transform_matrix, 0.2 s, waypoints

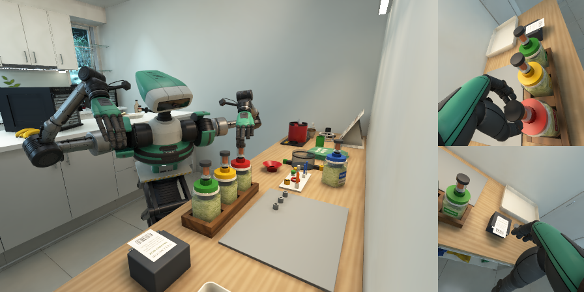R 424 -241 319, 1 -1 -100, 96 27 0, 96, tips 15 -12 123, 21 106 124, 4 106 125, -13 107 122, -28 104 102. L 412 245 239, 1 0 -100, -84 55 0, 39, tips 15 -20 124, 24 -74 126, 7 -74 125, -10 -40 66, -21 -39 59. Base. Camera 1198 -263 491, -86 44 -27, 46 89 -1
right matrix: -0.268 0.963 0.006 0.424 0.963 0.268 -0.009 -0.241 -0.010 0.004 -1.000 0.319; gripper: 0.096; thumb: 0.015 -0.012 0.123; index: 0.021 0.106 0.124; middle: 0.004 0.106 0.125; ring: -0.013 0.107 0.122; little: -0.028 0.104 0.102
left matrix: -0.547 -0.837 0.006 0.412 -0.837 0.547 0.001 0.245 -0.003 -0.004 -1.000 0.239; gripper: 0.039; thumb: 0.015 -0.020 0.124; index: 0.024 -0.074 0.126; middle: 0.007 -0.074 0.125; ring: -0.010 -0.040 0.066; little: -0.021 -0.039 0.059
base: 0.000 0.000 0.000

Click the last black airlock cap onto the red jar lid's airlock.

right matrix: -0.268 0.963 0.006 0.424 0.963 0.268 -0.009 -0.241 -0.010 0.003 -1.000 0.319
left matrix: -0.547 -0.837 0.005 0.412 -0.837 0.547 0.001 0.245 -0.003 -0.004 -1.000 0.239; gripper: 0.037; index: 0.024 -0.072 0.126; middle: 0.006 -0.073 0.125
